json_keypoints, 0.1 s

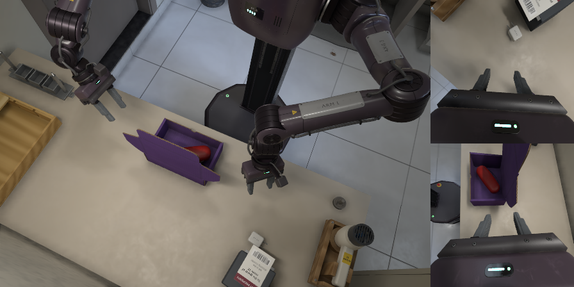R 576 -260 214, 11 59 -80, 97 11 21, 50. L 536 231 140, 24 20 -95, 75 -65 5, 53. Base. Camera 834 221 1048, -35 -18 -92, -51 86 3
{"right": {"points": [563.7, -331.3, 310.5, 542.4, -264.2, 207.2, 610.2, -256.8, 221.6]}, "left": {"points": [507.7, 206.5, 253.5, 563.6, 207.0, 141.3, 508.8, 254.5, 137.7]}, "base": [0.0, 0.0, 0.000]}

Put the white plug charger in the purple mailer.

{"right": {"points": [563.6, -331.2, 310.7, 542.3, -264.1, 207.4, 610.1, -256.7, 221.8]}, "left": {"points": [532.0, 212.1, 249.0, 587.3, 220.5, 136.9, 525.8, 258.8, 132.8]}, "base": [-0.1, 0.0, 0.000]}
